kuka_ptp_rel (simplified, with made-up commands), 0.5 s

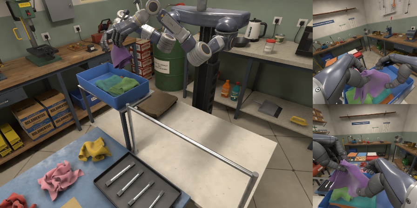R joints -33 92 64 92 -26 -98 -18, 614 -149 519, 30 65 -70, 95 -17 25, 58, tips 15 8 125, 21 80 125, 4 82 125, -12 82 122, -27 89 109. L joints 2 96 -46 64 54 -77 47, 621 -88 565, 14 -47 -87, -95 17 -25, 6, tips 15 -32 125, 16 -54 126, 5 -53 127, -13 -49 123, -28 -49 109. Torso joints 652. Base. Camera 1131 719 845, -55 -60 -58, -71 70 -5

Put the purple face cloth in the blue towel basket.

R: PTP_REL {A1 0.02, A2 -0.30, A3 0.24, A4 -0.26, A5 0.28, A6 0.44, A7 -0.04}
R: GRIP(41.1)
R: SET_thumb({thumb_x 0.0, thumb_y 5.2, thumb_z 0.0})
R: SET_index({index_x -0.1, index_y -7.9, index_z 0.0})
R: SET_middle({middle_x 0.0, middle_y -8.0, middle_z 0.0})
R: SET_ring({ring_x 0.0, ring_y -7.9, ring_z 0.0})
L: GRIP(0.3)
